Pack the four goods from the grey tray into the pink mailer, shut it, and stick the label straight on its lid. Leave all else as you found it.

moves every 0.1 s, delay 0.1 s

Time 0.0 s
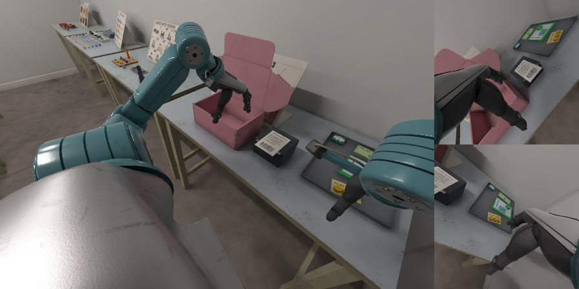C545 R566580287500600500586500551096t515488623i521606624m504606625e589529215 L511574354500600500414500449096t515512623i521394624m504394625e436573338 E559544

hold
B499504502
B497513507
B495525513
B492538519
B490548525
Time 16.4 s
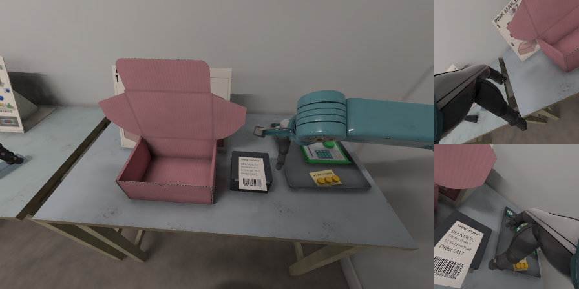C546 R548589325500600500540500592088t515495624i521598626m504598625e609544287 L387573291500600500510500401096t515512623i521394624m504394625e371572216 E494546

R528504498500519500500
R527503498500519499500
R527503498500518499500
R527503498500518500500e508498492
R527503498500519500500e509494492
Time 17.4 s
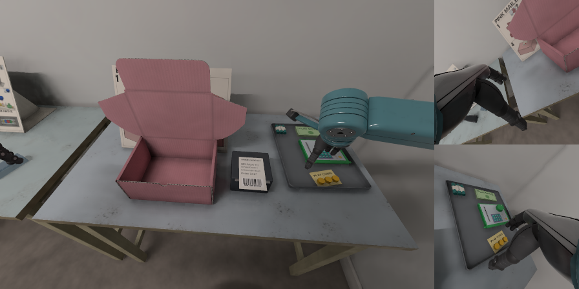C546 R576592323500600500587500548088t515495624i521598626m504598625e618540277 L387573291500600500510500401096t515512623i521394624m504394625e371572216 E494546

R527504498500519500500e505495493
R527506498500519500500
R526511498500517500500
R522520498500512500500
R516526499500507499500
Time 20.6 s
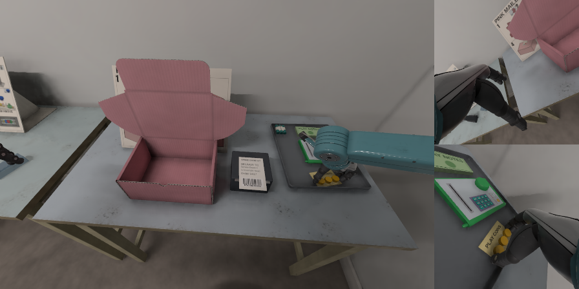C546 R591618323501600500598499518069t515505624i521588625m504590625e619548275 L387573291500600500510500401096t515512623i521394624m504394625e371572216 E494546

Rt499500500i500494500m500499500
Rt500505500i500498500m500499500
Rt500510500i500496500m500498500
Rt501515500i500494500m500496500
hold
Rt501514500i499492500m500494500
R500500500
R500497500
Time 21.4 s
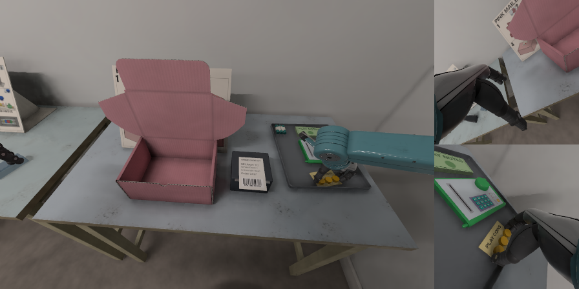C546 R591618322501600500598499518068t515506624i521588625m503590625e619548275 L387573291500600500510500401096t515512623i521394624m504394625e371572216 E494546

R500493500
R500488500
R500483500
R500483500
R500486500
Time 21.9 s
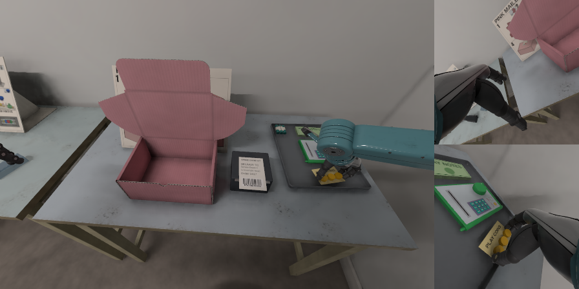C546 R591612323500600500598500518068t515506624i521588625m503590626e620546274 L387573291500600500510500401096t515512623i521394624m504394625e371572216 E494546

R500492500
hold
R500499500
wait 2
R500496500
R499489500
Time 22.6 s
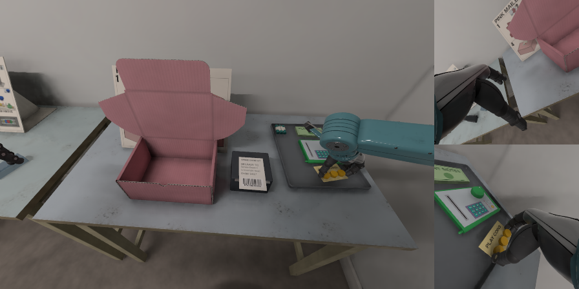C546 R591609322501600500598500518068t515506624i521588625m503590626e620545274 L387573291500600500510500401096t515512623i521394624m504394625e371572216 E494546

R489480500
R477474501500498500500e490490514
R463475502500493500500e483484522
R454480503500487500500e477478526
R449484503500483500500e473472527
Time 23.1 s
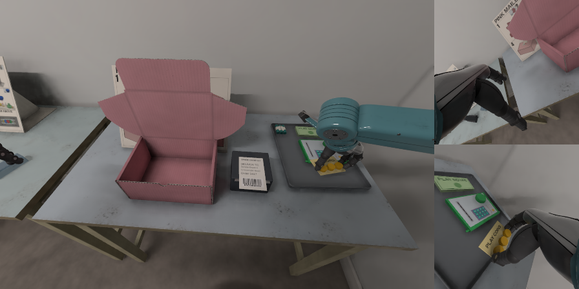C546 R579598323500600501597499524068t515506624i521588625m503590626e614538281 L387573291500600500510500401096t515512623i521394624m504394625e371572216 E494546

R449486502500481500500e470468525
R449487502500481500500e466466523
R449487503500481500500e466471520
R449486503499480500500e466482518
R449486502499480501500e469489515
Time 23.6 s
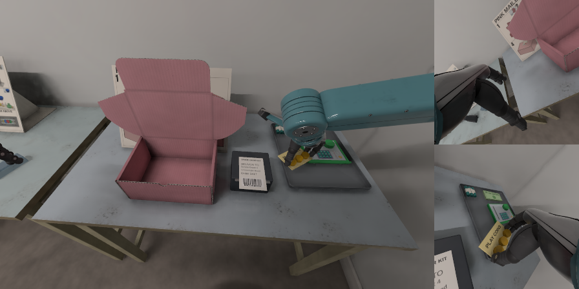C546 R549590324501600501581499559068t515506624i521588625m503590626e596523293 L387573291500600500510500401096t515512623i521394624m504394625e371572216 E494546

R449488502500480501500t499513499i500491500m501494499e469490513
R449490501500480501500
R448494500500481500500
R448497500500481501500
R448499500500480501500e467499509
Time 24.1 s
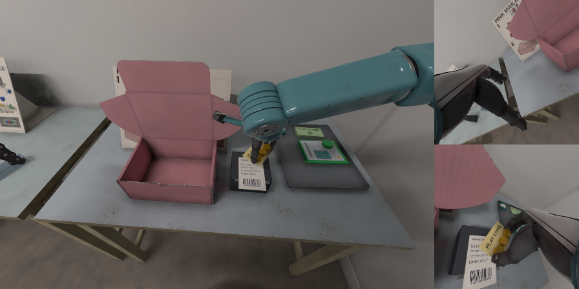C546 R525587325501600500558499582068t514506624i521588625m504590625e578522301 L387574291500600500510500401096t515512623i521394624m504394625e371573216 E494546

R448500499500480501500t501513500e465498507
R447501499500480501500e465498505
R447499500500480501500e465503504
R447500501500481501500e466509504
R447501503500482501500
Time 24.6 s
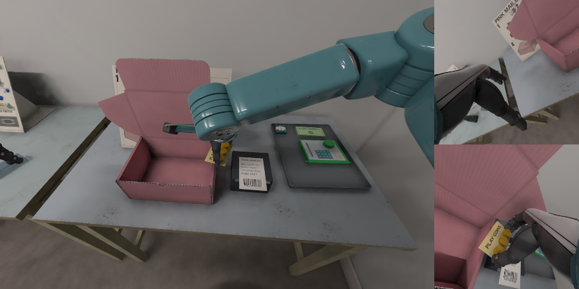C546 R494586325500600500521500598068t514506624i521587625m504590625e560521303 L387573291500600500510500401096t515512623i521394624m504394625e371572216 E494546

R446501504500486501500
R445500504501492501500t502514500i499492500
R444500504501496501500e452518495
R444500504e451527492
R453501503e456527490
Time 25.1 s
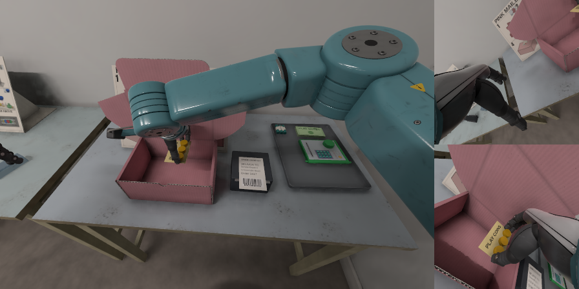C546 R465586327500600500507500600068t515506624i521588625m504590625e536529301 L387573291500600500510500401096t515512623i521394624m504394625e371572216 E494546

R466501502e467521490
R481500502e480512493
Re494506498
hold
R501501500
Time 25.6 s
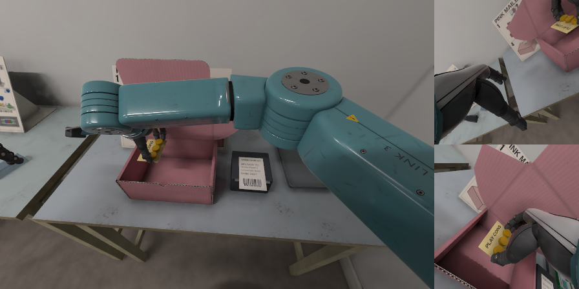C546 R455586327499600500507500600068t516506624i521588625m504590625e527535298 L387573291500600500510500401096t515512623i521394624m504394625e371572216 E494546

R500501500
R500508500
R500518501
R500531501e499524500
R500542501500500499500e498536498
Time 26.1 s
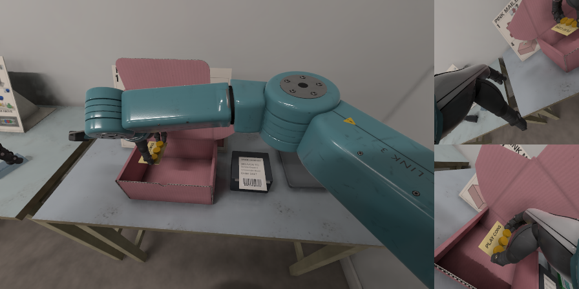C546 R455591328499600500507500600068t516506624i521588625m504590625e527540298 L387573291500600500510500401096t515512623i521394624m504394625e371572216 E494546

R500548500e498542495
R500547500500500500500e499542493
R500539499e500533493
R500529500e500524494
R500518500e500517495
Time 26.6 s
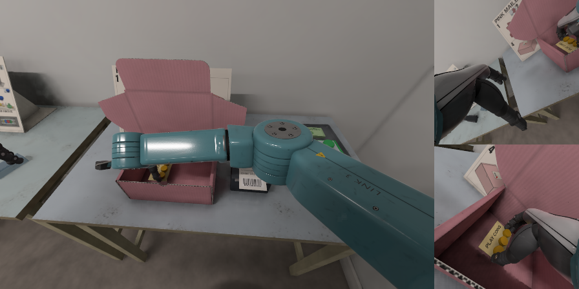C546 R455614328500600500507500600068t516506624i521588625m504590625e526559295 L387573291500600500510500401096t515512623i521394624m504394625e371572216 E494546

R500511500e500512496
R500505500e500507498
hold
hold
hold
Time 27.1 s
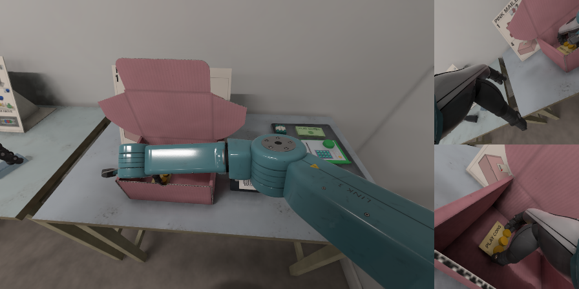C546 R455618328500600500507500600068t515506624i521588625m504590625e526562294 L387573291500600500510500401096t515512623i521394624m504394625e371572216 E494546

Rt500508500i500495500m500496500
Rt500501500i500499500m500499500
Rt500499500i500501500m500501500
Rt500499500i500502500m500502500
Rt500498500i500502500m500503500
Rt500497500i500503500m500503500
Rt500494500i500506500m500505500
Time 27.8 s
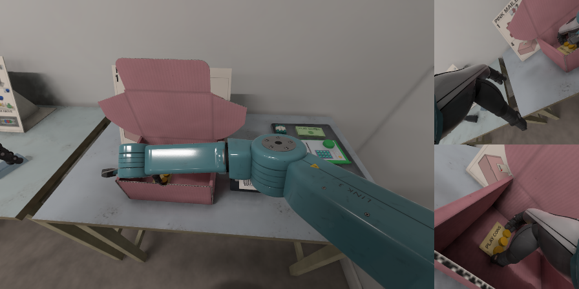C546 R455618328500600500507500600074t515503624i521591625m504593625e526562294 L387573291500600500510500401096t515512623i521394624m504394625e371572216 E494546

Rm500503500
Rm500501500
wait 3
R500496500
R500486500
R500472500
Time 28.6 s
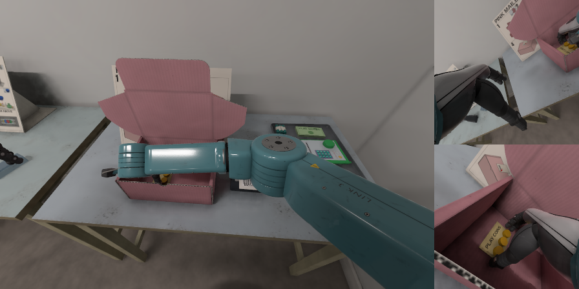C546 R455615328500600500507500600082t515498624i521595625m504596625e526561295 L387573291500600500510500401096t515512623i521394624m504394625e371572216 E494546

R500458500
R501449500e502465509
R504446500e504456510
R512450499e512457510
R526461498e526462512
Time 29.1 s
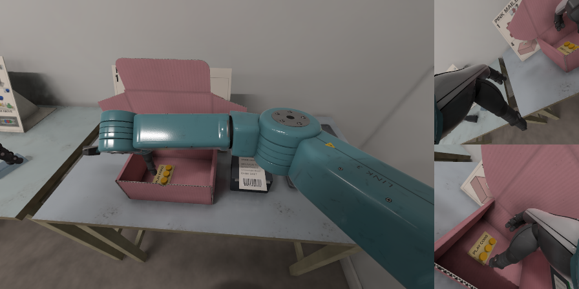C546 R457590328500600500507500600082t515498624i521596625m504596625e529544299 L387573291500600500510500401096t515512623i521394624m504394625e371572216 E494546

R540474497e539472514
R550489496e549488514
R555499496e553499511
R557503496499501499500e554503507
R557504495e554503503
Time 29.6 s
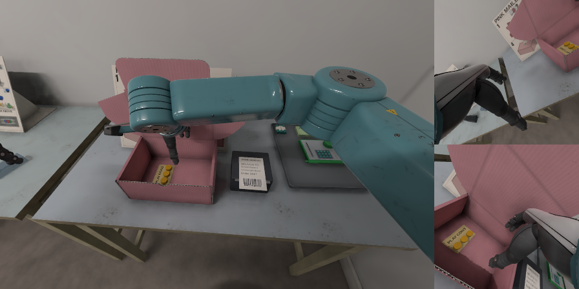C546 R482584326500600501507499600082t515498624i521596625m504596625e554537305 L387573291500600500510500401096t515512623i521394624m504394625e371572216 E494546

R557505495e555503499
R556505495e556503494
R556505495e556503490
R557505496e556503485
R557505497e556503480
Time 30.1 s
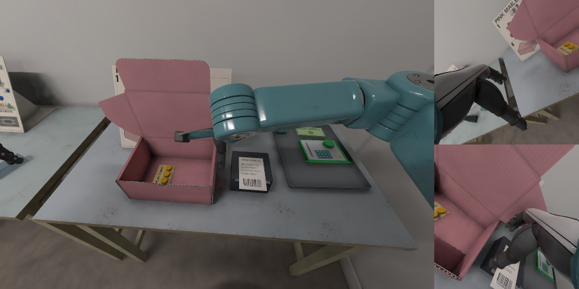C546 R509585323500600500508500600082t515498624i521596625m504596625e584539301 L387573291500600500510500401096t515512623i521394624m504394625e371572216 E494546

R555504501e556503474
R553505508e551503471
R549506518500501500500e542506471
R542507531e531508476
R535506542
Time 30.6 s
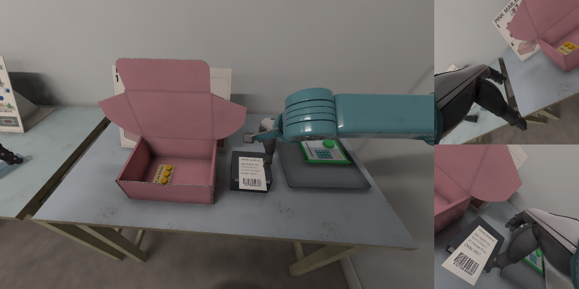C546 R537588328500600500508500600082t515498624i521596625m504596625e608541287 L387573291500600500510500401096t515512623i521394624m504394625e371572216 E494546

R530506547
R527505549
R526505549
R526506549
R526506549e492500507
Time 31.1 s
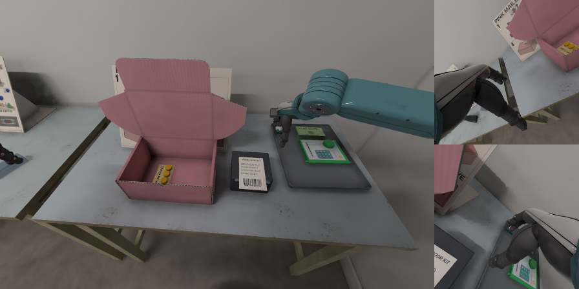C546 R554591355500600499508501600082t515498624i521596625m504596625e610543285 L387573291500600500510500401096t515512623i521394624m504394625e371572216 E494546

R526506550e488499510
R526507550501501500500
R523513545
R518522536
R512528524
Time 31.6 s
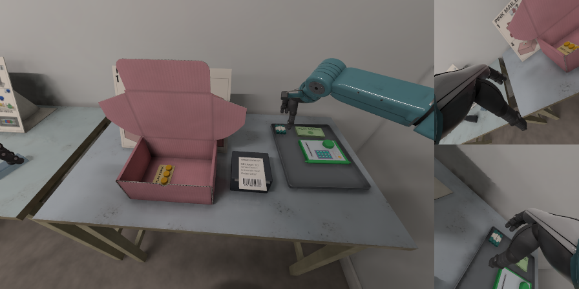C546 R567598379500600499509501600082t515498624i521596625m504596625e602546292 L387573291500600500510500401096t515512623i521394624m504394625e371573216 E494546

R505526512
R500519504
R498510500
hold
R499500500
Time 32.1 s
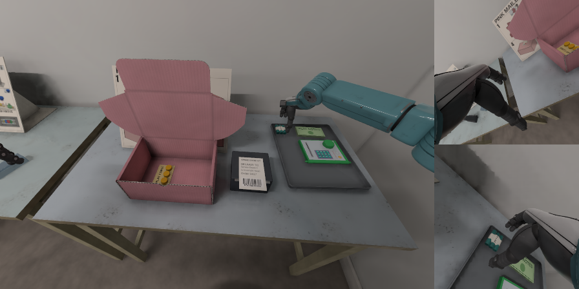C546 R568606382500600500509500600082t515498624i521596625m504596625e600550293 L387573291500600500510500401096t515512623i521394624m504394625e371573216 E494546

hold
R500501501t500505500i500495500m500496500
R500502501i500494500m500495500
R500504502t500505500i500494500m500495500
R500506503t500505500i500494500m500495500
R499508504t500505500i500496500m500495500
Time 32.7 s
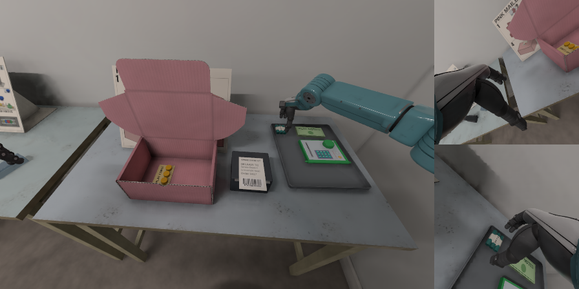C546 R568608383500600500509500600070t516504624i521588625m504590625e599551293 L387573291500600500510500401096t515512623i521394624m504394625e371573216 E494546

R499508505i500497500m500499500
R500508505t499500500i500499500m500499500
R500508504500499500500t500501500m500499500
R500509503
R500510502
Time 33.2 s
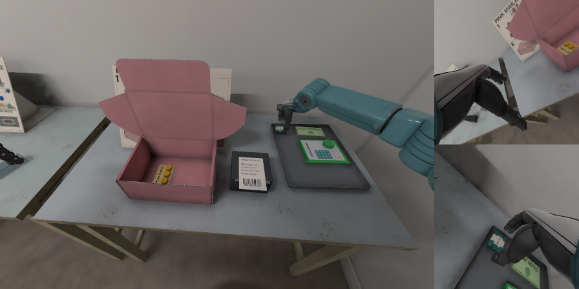C546 R568612385500600500508500600064t515507624i521586625m504587625e596553295 L387573291500600500510500401096t515512623i521394624m504394625e371573216 E494546

R500510501
R500509499
R499506497
R499504494
R500504491m500499500e508497497
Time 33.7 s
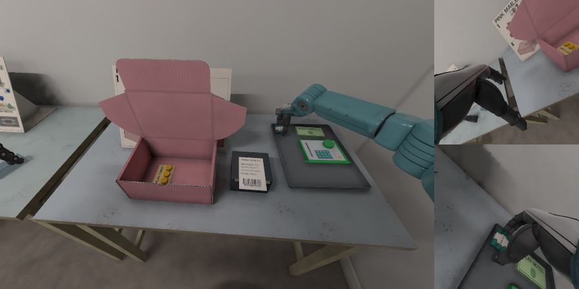C546 R568616384500600500508500600064t515508624i521586625m504587625e596555294 L387573291500600500510500401096t515512623i521394624m504394625e371573216 E494546

R500504490
R500502490
R499500491
R500500494
R500499499
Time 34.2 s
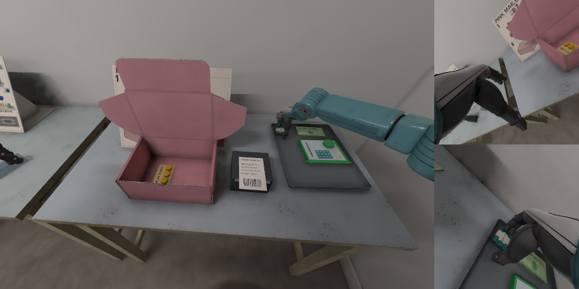C546 R568616380500600500508500600064t515508624i521586625m504586625e600553292 L387573291500600500510500401096t515512623i521394624m504394625e371572216 E494546

R500498503
R500497505
R501497505
R500499503
hold
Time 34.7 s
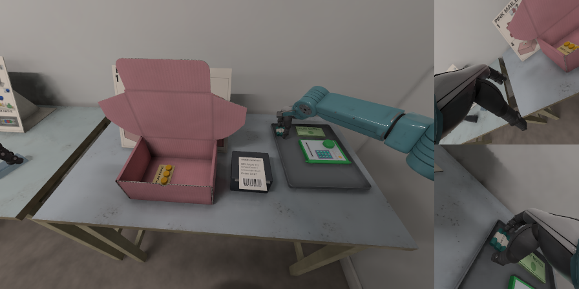C546 R568615381500600500508500600063t515508624i521586625m504586625e599553293 L387573291500600500510500401096t515512623i521394624m504394625e371572216 E494546

hold
hold
R501500500500502499500
R501501500501503499500
R500502500501504500500
R501504500501505500500
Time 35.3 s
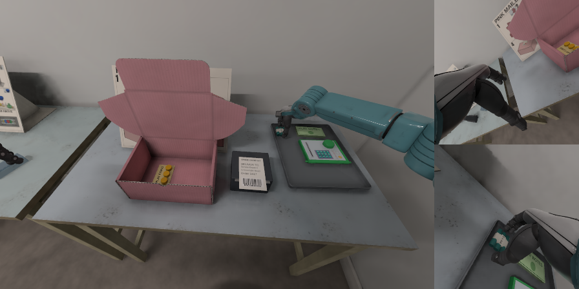C546 R568616381500600501512499599063t515508624i521586625m504586625e598553293 L387573291500600500510500401096t515512623i521394624m504394625e371572216 E494546

R500506500
R500508500500502500500
R500507500
R500505500
R500503500
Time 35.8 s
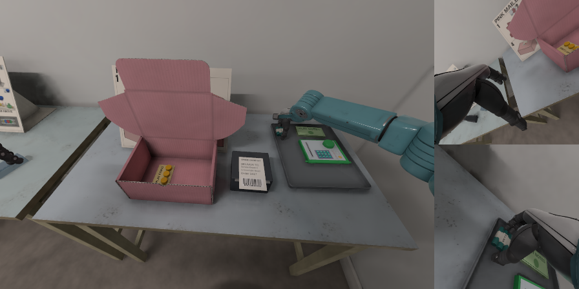C546 R568618381501600501516499599063t515508624i521586625m504586625e598555293 L387573291500600500510500401096t515512623i521394624m504394625e371572216 E494546

hold
hold
Rt500503500i500497500m500497500
R500501500t500505500i500495500m500495500
Ri500495500
R500500500t500505500i500495500m500495500
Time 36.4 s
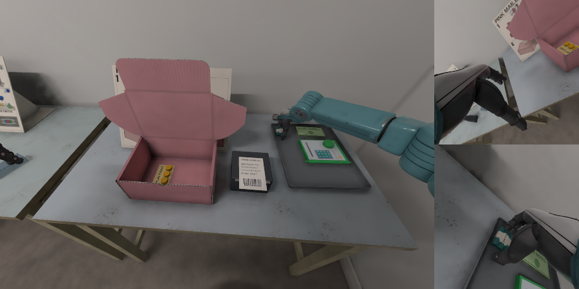C546 R568619381500600501516499599056t515510624i521581625m504581625e597555293 L387573291500600500510500401096t515512623i521394624m504394625e371572216 E494546

Rt500505500i500495500m500495500
Rt500505500i500495500m500495500
Rt500504500i500495500m500495500
Rt500499500i500495500m500495500
Rt500503500i500499500m500499500
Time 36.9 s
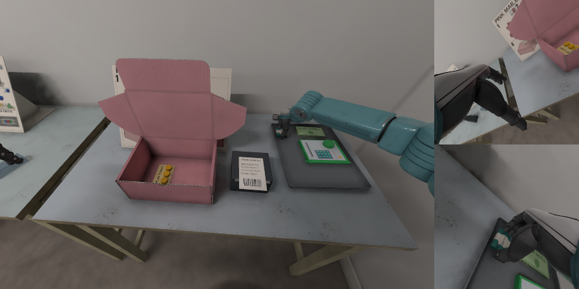C546 R568618381501600501516499599048t515513624i521575625m504576625e598555293 L387573291500600500510500401096t515512623i521394624m504394625e371572216 E494546

Rt500509499i500497499m500499499
Rt501515498i500495499m500499499
R500498500i500493499m500497499
R500491500t501514498i500491499m500495499
R499481500m500494499
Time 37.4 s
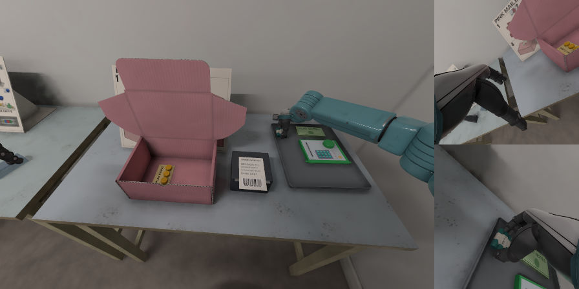C546 R568616381500600501516499599046t516515624i521575625m504576625e598554293 L387573291500600500510500401096t515512623i521394624m504394625e371572216 E494546

R499467498
R497457495
R490457485500499500500e512479495
R482463474e514481493
R476474465499498500500e514487491
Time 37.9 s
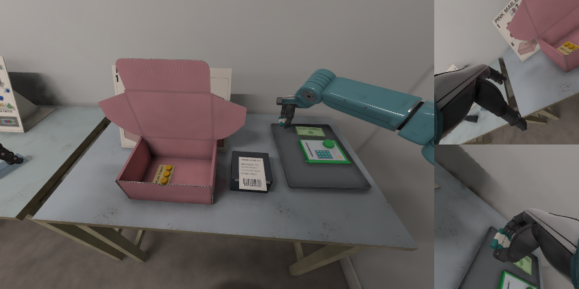C546 R564598375501600502515498599045t516515624i521575625m504576625e603546291 L387573291500600500510500401096t515512623i521394624m504394625e371572216 E494546

R472484459e511493492
R470489456499499500500e509495493
R470491455499499500500e507496495
R470492455499498500500e503497498
R469492455e499497501
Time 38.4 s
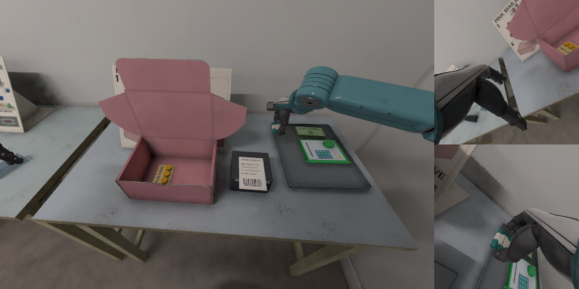C546 R547591350501600501512498599045t516515624i521575625m504576625e608543287 L387573291500600500510500401096t515512623i521394624m504394625e371572216 E494546

R469491455499499500500e495496504
R468491455499498500500e490496508
R465493458e484497513
R461494463499499500500e475498518
R455496472499499500500e464498523
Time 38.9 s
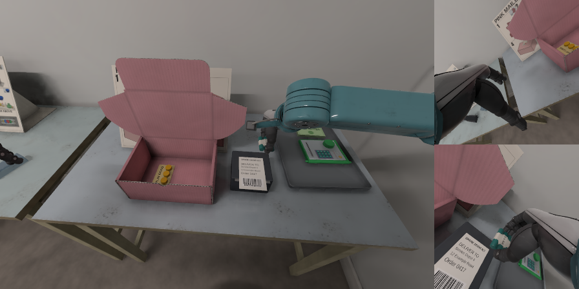C546 R529587329501600501510499600045t516515624i521575625m504576625e601541293 L387573291500600500510500401096t515512623i521394624m504394625e371572216 E494546

R450498480499498500500e455499525
R447500489e449500524
R445500495499498500500e447500520
R445501498e446500515
R445501500e446500511
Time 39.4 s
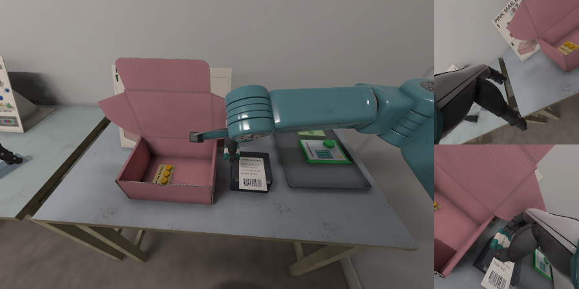C546 R501587325501600500507500600045t516515624i521575625m504576625e575541304 L387573291500600500510500401096t515512623i521394624m504394625e371572216 E494546

R445501502e446500506
R448500503e449500502
R458499502e459500499
R470500502e471500498
R484500502
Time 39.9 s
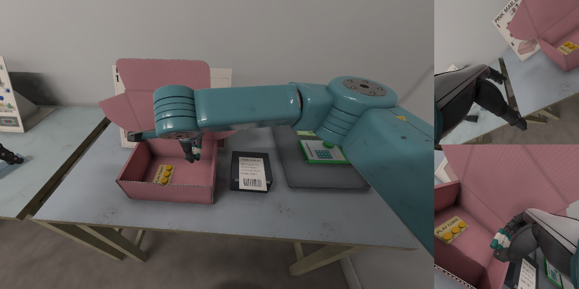C546 R479587326501600500507500600045t516515624i521575625m504576625e551541305 L387573291500600500510500401096t515512623i521394624m504394625e371572216 E494546

hold
R500500500
hold
R500501500
R500509500500500501500
R500520500
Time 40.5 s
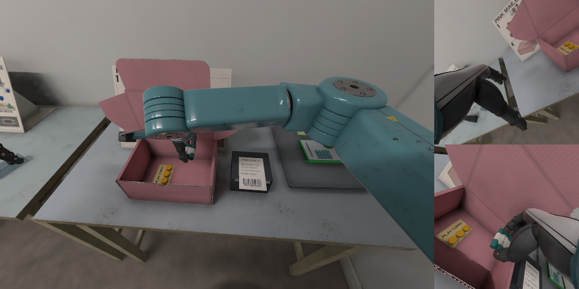C546 R478588326501600500507500600045t516515624i521575625m504576625e550542305 L387573291500600500510500401096t515512623i521394624m504394625e371572216 E494546

R500534500
R500543500
R500547500e500523498
R500545500e499521497
R500537500e499518497
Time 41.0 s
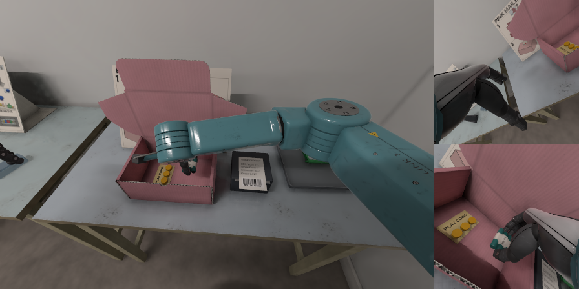C546 R478607326500600500507500600045t516515624i521575625m504576625e549553304 L387573291500600500510500401096t515512623i521394624m504394625e371572216 E494546

R500527500
R500516500
R500509500
hold
hold
